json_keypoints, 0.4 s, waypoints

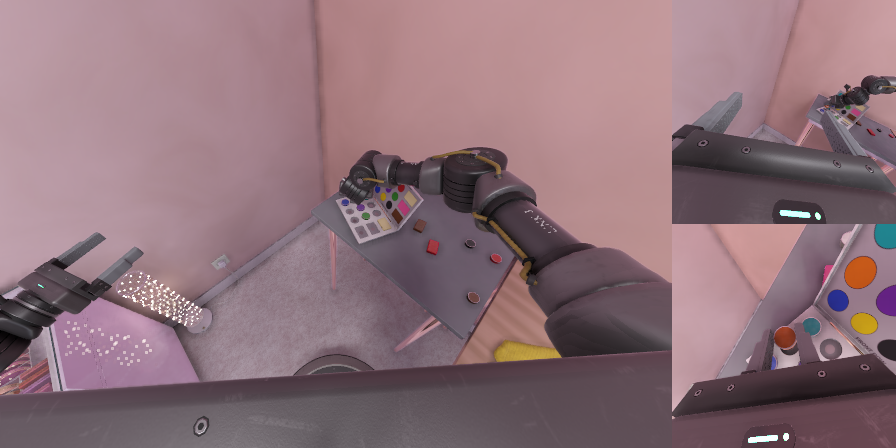R 730 -114 53, 68 -13 -72, -19 -98 0, 30. L 392 436 255, 91 -41 -7, -40 -91 9, 110. Camera 125 -4 647, 61 -3 -79, -6 -100 0
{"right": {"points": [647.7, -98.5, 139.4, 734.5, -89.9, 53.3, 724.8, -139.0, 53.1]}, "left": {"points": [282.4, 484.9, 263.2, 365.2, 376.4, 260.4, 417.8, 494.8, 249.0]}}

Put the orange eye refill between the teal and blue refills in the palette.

{"right": {"points": [641.9, -97.4, 133.3, 727.6, -94.6, 47.0, 719.4, -133.8, 46.9]}, "left": {"points": [282.5, 484.7, 263.2, 365.4, 376.2, 260.5, 417.9, 494.6, 249.1]}}
